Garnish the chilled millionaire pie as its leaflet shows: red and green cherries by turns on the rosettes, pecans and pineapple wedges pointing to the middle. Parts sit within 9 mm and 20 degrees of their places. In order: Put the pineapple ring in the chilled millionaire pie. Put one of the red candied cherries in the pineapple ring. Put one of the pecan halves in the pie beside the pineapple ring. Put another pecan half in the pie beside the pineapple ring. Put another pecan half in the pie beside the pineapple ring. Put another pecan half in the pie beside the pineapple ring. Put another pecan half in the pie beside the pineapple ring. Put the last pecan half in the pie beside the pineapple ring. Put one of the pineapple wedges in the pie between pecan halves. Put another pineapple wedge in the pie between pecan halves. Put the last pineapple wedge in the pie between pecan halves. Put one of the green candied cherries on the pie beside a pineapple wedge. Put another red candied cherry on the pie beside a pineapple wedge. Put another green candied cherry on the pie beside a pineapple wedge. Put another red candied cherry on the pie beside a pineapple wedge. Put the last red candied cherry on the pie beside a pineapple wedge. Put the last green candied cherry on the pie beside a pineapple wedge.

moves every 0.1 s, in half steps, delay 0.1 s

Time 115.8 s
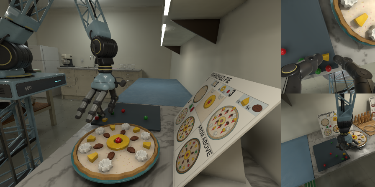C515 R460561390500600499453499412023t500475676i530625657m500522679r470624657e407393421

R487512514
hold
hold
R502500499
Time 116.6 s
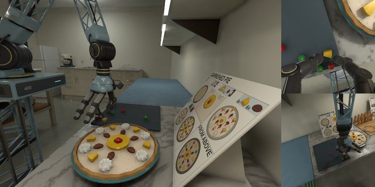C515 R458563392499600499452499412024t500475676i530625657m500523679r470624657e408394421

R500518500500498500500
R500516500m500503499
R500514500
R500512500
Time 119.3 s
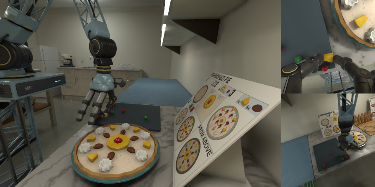C515 R463558383500600499464499407020t500478676i530616664m500521678r470615665e407393415

R544478407500468500500i500503497
R545484404500468500500
R545490404500468500500i500499501
R545494404500468500500
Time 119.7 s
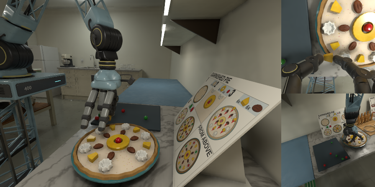C515 R473554360499600499491499400020t500478676i530618662m500521678r470614665e412396403

R545496404499468498500
R545500404499468498500i500499500
R544502402500468500500i500502499
R545506404500466500500i500501499
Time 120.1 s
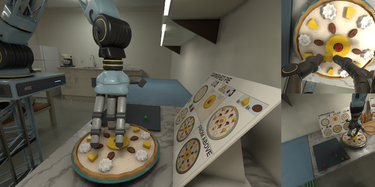C515 R481553342500600499512499401020t500478676i530615665m500521678r470614665e418402390

R541510410499470498500i500499501
R536512420499474498500
R528514436499480498500
R521516456499486498500
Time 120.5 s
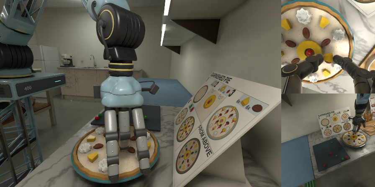C515 R490556323499600499534499406020t500478676i530615665m500521678r470614665e424410378

R511512475499492498500
R506504490
hold
hold
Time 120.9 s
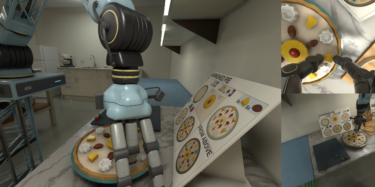C515 R492557319500600499538499407020t500478676i530615665m500521678r470614665e425412376

R498500501
hold
hold
R500510500
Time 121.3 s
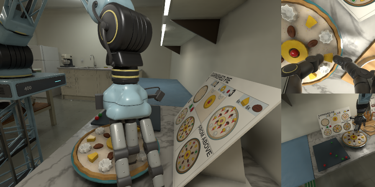C515 R492557319500600499538499407020t500478676i530615665m500521678r470614665e425412376

R500520500
R500520500
R500514500
hold
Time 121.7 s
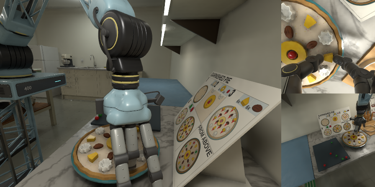C515 R492561319500600499538499407020t500478676i530615665m500521678r470614665e427413375

R500502500
hold
hold
Rt500501500m500498499
R500498500t500501500m500499500
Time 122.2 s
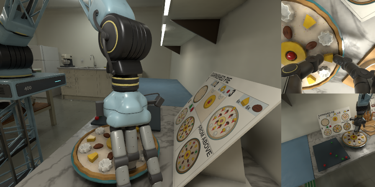C515 R492561319500600499538499407020t500478676i530615665m500521678r470614665e427413375

Rt500499500m500501500
R500496500m500501500
R500488500t500498500m500501500
R497478504500498500500m500502500
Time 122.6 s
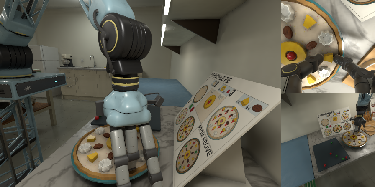C515 R492561319500600499538499407022t500477676i530615665m500523678r470614665e426413375

R493472520500496500500t500497500i500501500m500502500
R488472539500492500500i500505496r500505496
R481476564500486500500i500507494r500508494
R475480583500480500500i500505496r500508494
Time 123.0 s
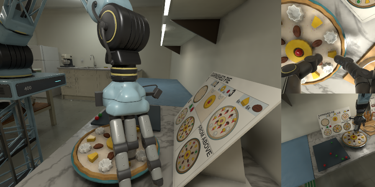C515 R490555325501600499542499409027t500474676i530617664m500525678r470617663e421407380

R469486596500476500500t500499500i500508493r500505496
R467490601500474500500i500505496r500502498
R467494604498474501500i500504496
R469496604499474503500i500502498r500501499
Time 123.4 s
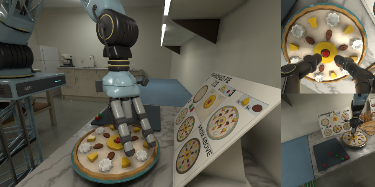C515 R484552345502600498557498418028t500473676i530623659m500525678r470623658e413399389

R468500605501474502500r500501499
R467502604501474502500
R467504604500474500500
R468506603500474500500
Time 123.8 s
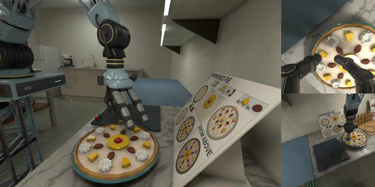C515 R477552367502600498572497430028t500473676i530624657m500525678r470624657e407393398

R468508603500474500500
R467512601500474500500
R468516603502476499500
R469518600503476501500
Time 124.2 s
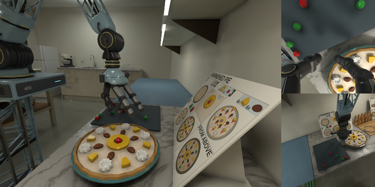C515 R469555392503600498585496447028t500473676i530625657m500525678r470624657e403390406

R472522589501476502500
R476526575500480500500
R483526555500486500500
R487522535502492499500
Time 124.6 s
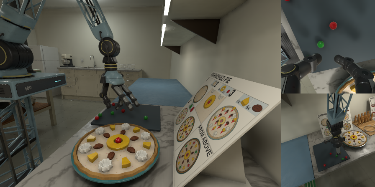C515 R464560407503600498591496459028t500473676i530625657m500525678r470624657e404391413

R494512517502496499500
hold
hold
hold
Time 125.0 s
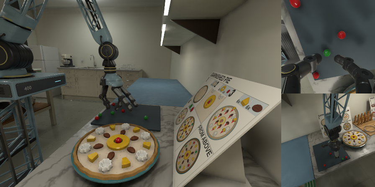C515 R463562411504600498592496462028t500473676i530625657m500525678r470624657e405391413

R500514500
R499528503
R499532503
R500522500
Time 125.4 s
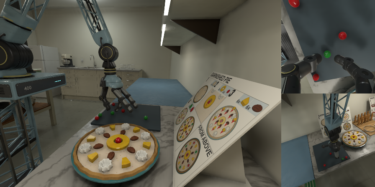C515 R463566411503600498592496462028t500473676i530625657m500525678r470624657e409394414

R499510498
hold
hold
hold
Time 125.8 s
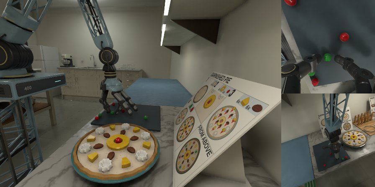C515 R463568411504600498592496462028t500473676i530625657m500525678r470624657e410395414

Rt500504500m500496500
Rt500505500m500494500
Rt500505500
Rt500505500m500494500
Rt500505500m500494500
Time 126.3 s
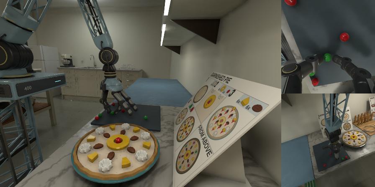C515 R463568411504600498592496462017t500478676i530625657m500519678r470624657e410395414

Rt500505500m500494500
Rt500501500m500498499
Rt500501499i500497502m500497498r500498502
R500496500i500496504r500496504
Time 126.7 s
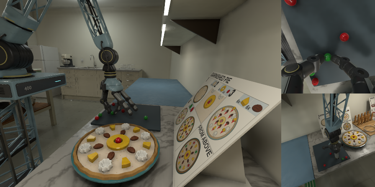C515 R463568411504600498592496462013t500480676i530624658m500516679r470624657e410395414

R500486500i500496504r500495504
R501474497i500496503r500497503
R505462488i500499500
R513454474i500501499r500498501
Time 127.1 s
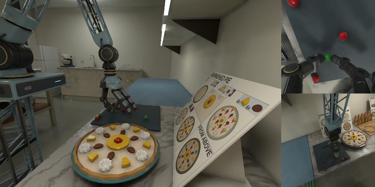C515 R464563410504600498592496462013t500480676i530619662m500516678r470620661e405392413

R523454455i500499500r500499500
R534458437
R541468422i500498502r500500501
R545476413
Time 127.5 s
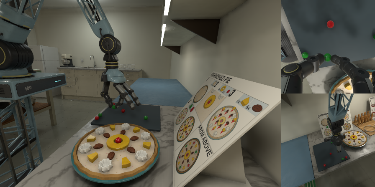C515 R471553395503600499592496462013t500480676i530618662m500516678r470619662e402390407

R546484410
R544492411
R545500413r500501499
R543504418
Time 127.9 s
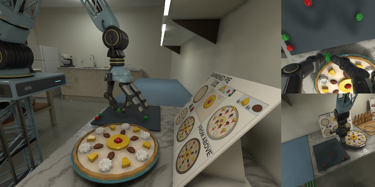C515 R480552379503600499592496462013t500480676i530618663m500516678r470618663e406393398

R538508428
R528510443m500498499r500499500
R519514460
R511510475
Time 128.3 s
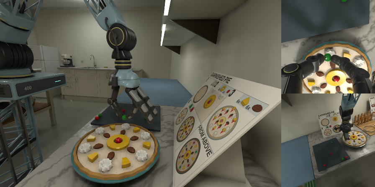C515 R486554366503600499592497462013t500480676i530618663m500516678r470617663e412397391

R506506490
hold
hold
hold
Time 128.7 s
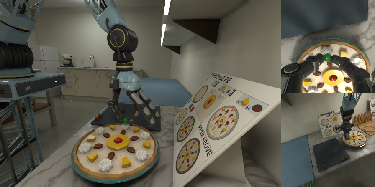C515 R487555365503600498592496462013t500480676i530618663m500516678r470617662e413398391

R498508501
R497518504
R499520503
R500514500
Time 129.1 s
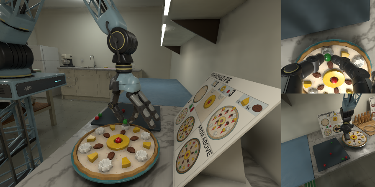C515 R487558365503600498592496462013t500480676i530618663m500516678r470617662e414399390

R500508500
hold
hold
hold
R500498500m500499500
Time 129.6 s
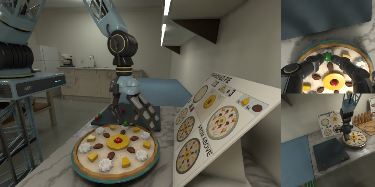C515 R487559365504600498592496462013t500480676i530618663m500516678r470617662e415400390

R500496500t500501500
Rt500499500m500501500
hold
R500490500t500498500m500501500
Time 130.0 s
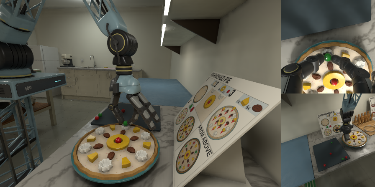C515 R487558365504600498592496462015t500479676i530618663m500517678r470617662e415399390

R497478504m500501500
R492470518t500497500i500502498m500504500r500502498
R484472541t500494500i500504496m500507500r500505497
R477476566t500496500i500505495r500505496
